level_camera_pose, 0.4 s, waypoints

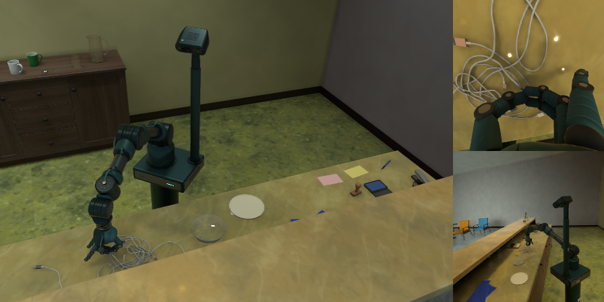R -427 1343 1144, 0 100 0, -99 0 -10, 0, tips 0 -11 128, 35 85 142, 12 1 130, -12 1 131, -35 86 142. Camera 1399, 3 57 82, 100 -5 0
R393836536500600500401500490000t500500500i500500500m500500500r500500500l500500500

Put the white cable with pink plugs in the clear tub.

R404798539500600497402499478001t500509495i500505497m500493495r500492495l500503498
